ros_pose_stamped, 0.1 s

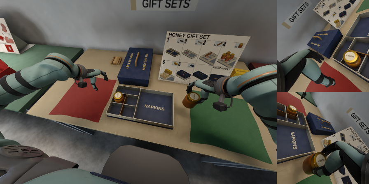R 427 -155 160, -1 -1 -100, 84 55 -1, 45, tips 12 9 104, 18 66 105, 3 66 105. L 429 298 142, -1 -3 -100, -96 27 0, 63, tips 13 -1 105, 17 -78 106, 4 -77 105. Base. Camera 163 19 510, 56 16 -82, 22 -97 -4
right_pose: {position: {x: 0.4273, y: -0.1554, z: 0.1595}, orientation: {x: -0.474, y: -0.880, z: 0.004, w: 0.002}}
right_gripper: {position: 0.0446}
right_thumb: {thumb_x: 0.0122, thumb_y: 0.0088, thumb_z: 0.1045}
right_index: {index_x: 0.0175, index_y: 0.0662, index_z: 0.1054}
right_middle: {middle_x: 0.0029, middle_y: 0.0659, middle_z: 0.1053}
left_pose: {position: {x: 0.4291, y: 0.2977, z: 0.1416}, orientation: {x: 0.605, y: -0.796, z: 0.010, w: 0.014}}
left_gripper: {position: 0.0633}
left_thumb: {thumb_x: 0.0128, thumb_y: -0.0012, thumb_z: 0.1046}
left_index: {index_x: 0.0175, index_y: -0.0776, index_z: 0.1057}
left_middle: {middle_x: 0.0036, middle_y: -0.0768, middle_z: 0.1052}
base: {forward: 0.0000, left: 0.0000, turn_left: 0.000}

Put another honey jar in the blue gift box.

right_pose: {position: {x: 0.4263, y: -0.1000, z: 0.1615}, orientation: {x: -0.455, y: -0.891, z: 0.000, w: 0.001}}
right_gripper: {position: 0.0295}
right_thumb: {thumb_x: 0.0128, thumb_y: 0.0297, thumb_z: 0.1015}
right_index: {index_x: 0.0175, index_y: 0.0525, index_z: 0.1031}
right_middle: {middle_x: 0.0037, middle_y: 0.0593, middle_z: 0.1042}
left_pose: {position: {x: 0.4299, y: 0.3007, z: 0.1433}, orientation: {x: 0.607, y: -0.795, z: 0.003, w: 0.001}}
left_gripper: {position: 0.0636}
left_thumb: {thumb_x: 0.0128, thumb_y: -0.0013, thumb_z: 0.1046}
left_index: {index_x: 0.0174, index_y: -0.0775, index_z: 0.1057}
left_middle: {middle_x: 0.0036, middle_y: -0.0770, middle_z: 0.1053}
